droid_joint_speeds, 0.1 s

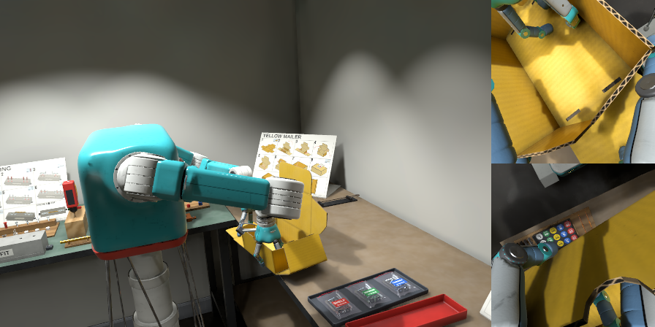R joints 72 32 -89 102 72 -72 66, 380 -87 833, 1 0 -100, 93 36 1, 44, tips 0 -30 123, 28 0 121, 0 27 121, -31 0 121. L joints 45 41 -59 110 65 -57 77, 403 55 878, 12 -58 -81, -98 -18 -1, 126, tips 0 85 116, 97 0 107, 0 -81 118, -88 0 113. Torso joints 491. Base. Camera 27 -1158 1461, 26 93 -26, 95 -29 -8

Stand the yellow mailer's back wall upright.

[0.00, 0.00, 0.00, -0.01, 0.00, 0.01, -0.01, 0.63, 0.000, 0.000, 0.000, 0.000, 0.000, 0.000, 0.000, 0.000, 0.000, 0.000, 0.000, 0.000, 0.01, -0.08, -0.02, -0.07, -0.04, 0.00, 0.01, 0.00, 0.000, 0.000, 0.000, 0.000, 0.000, 0.000, 0.000, 0.000, 0.000, 0.000, 0.000, 0.000, 0.000, 0.000, 0.000, 0.00]
